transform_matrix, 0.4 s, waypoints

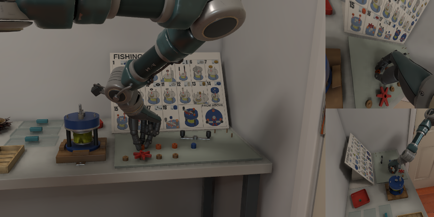R 488 -382 24, 0 0 -100, 77 -64 0, 8, tips 15 35 124, 24 57 126, 6 58 125, -9 41 58, -21 41 53. Base. Camera -369 -321 361, 96 -14 -26, -14 -99 1
matrix: 0.644 0.765 0.000 0.488 0.765 -0.644 0.002 -0.382 0.002 -0.001 -1.000 0.024; gripper: 0.008; thumb: 0.015 0.035 0.124; index: 0.024 0.057 0.126; middle: 0.006 0.058 0.125; ring: -0.009 0.041 0.058; little: -0.021 0.041 0.053
base: 0.000 0.000 0.000

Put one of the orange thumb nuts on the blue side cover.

matrix: 0.617 0.787 -0.001 0.490 0.787 -0.617 0.003 -0.376 0.001 -0.003 -1.000 0.056; gripper: 0.000; thumb: 0.016 0.041 0.122; index: 0.023 0.053 0.125; middle: 0.006 0.056 0.124; ring: -0.010 0.042 0.057; little: -0.021 0.041 0.052
